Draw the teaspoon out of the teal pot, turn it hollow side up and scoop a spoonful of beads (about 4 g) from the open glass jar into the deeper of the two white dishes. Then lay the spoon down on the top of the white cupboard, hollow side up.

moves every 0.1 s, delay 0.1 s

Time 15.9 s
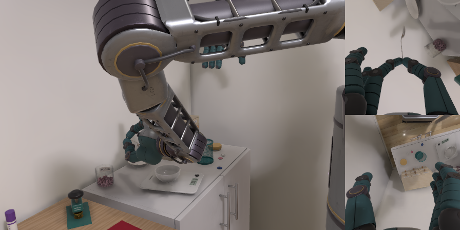C514 R566520596500600500428500430202t500381732i537616735m500616735r463616735e653397534 L459584512437515576466583455000t500514731i537376732m500489734r463373732e490495366

L469512475509483494500
L470512476509483494500
L472510477508484495500
L476507481506486496500e506526499
L482505486505489496500
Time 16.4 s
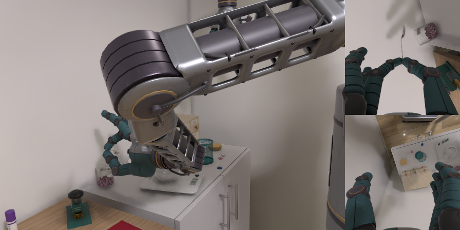C514 R566520596500600500428500430202t500381732i537616735m500616735r463616735e653396534 L444589500420513559485591461000t500514731i537376732m500489734r463373732e493511361

L489503490503493498500
L495501495502496499500
hold
hold
hold
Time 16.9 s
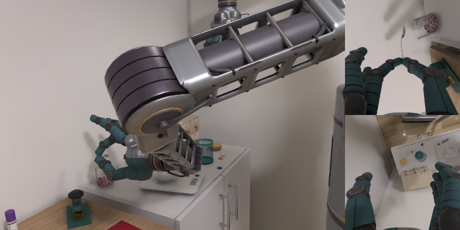C514 R566519596500600500428500430202t500381732i537616735m500616735r463616735e653396534 L438592495414513550494593465000t500514731i537376732m500489734r463373732e495516361

hold
hold
L502497501
hold
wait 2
L500497500498500500500
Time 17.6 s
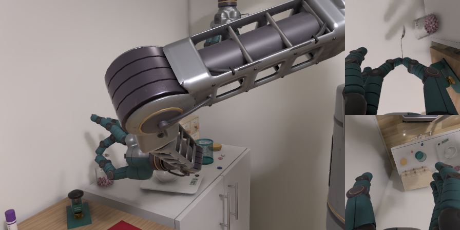C514 R566519596500600500428500430202t500381732i537616735m500616735r463616735e653396535 L438591495414513550493593465000t500514731i537376732m500489734r463373732e495516361

L500496500496500500500
L499494500492500500500
L498492499489500500500
L497490500485500501500
L497490502483500501500e491469518
